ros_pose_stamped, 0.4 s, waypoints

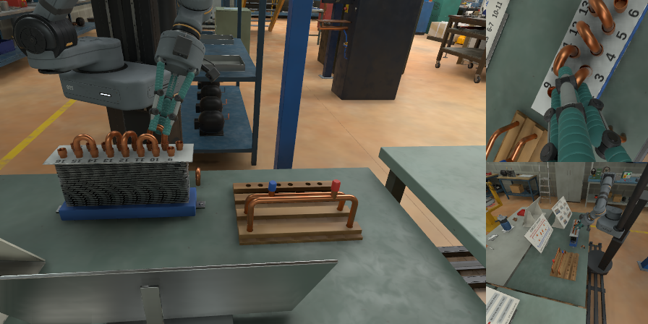R 262 361 203, 60 3 -80, 9 -100 3, 18. Base. Camera 773 774 483, -80 -34 -49, -41 91 3
pose: {position: {x: 0.2625, y: 0.3610, z: 0.2034}, orientation: {x: 0.948, y: 0.049, z: 0.314, w: 0.000}}
gripper: {position: 0.0178}
base: {forward: 0.0000, left: 0.0000, turn_left: 0.000}

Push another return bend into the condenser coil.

pose: {position: {x: 0.2629, y: 0.3594, z: 0.1981}, orientation: {x: 0.950, y: 0.048, z: 0.309, w: 0.001}}
gripper: {position: 0.0133}
base: {forward: 0.0001, left: -0.0003, turn_left: 0.000}
